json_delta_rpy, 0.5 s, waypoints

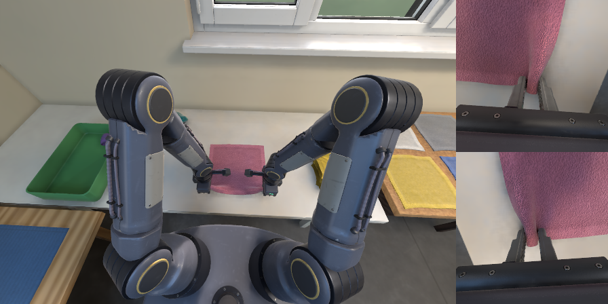R 355 -142 14, 7 0 -100, 100 1 7, 20. L 352 109 14, 7 -1 -100, -100 -1 -7, 19. Base. Head 3 55. Camera 44 3 728, 57 3 -82, 5 -100 0

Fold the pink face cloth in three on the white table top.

{"right": {"position": {"x": 7.3, "y": -0.1, "z": -1.4}, "rotation": {"roll": 0.1, "pitch": -0.4, "yaw": 0.0}, "grip": 0.06}, "left": {"position": {"x": 7.5, "y": 0.4, "z": -1.2}, "rotation": {"roll": 0.3, "pitch": 0.0, "yaw": 0.0}, "grip": 0.06}}
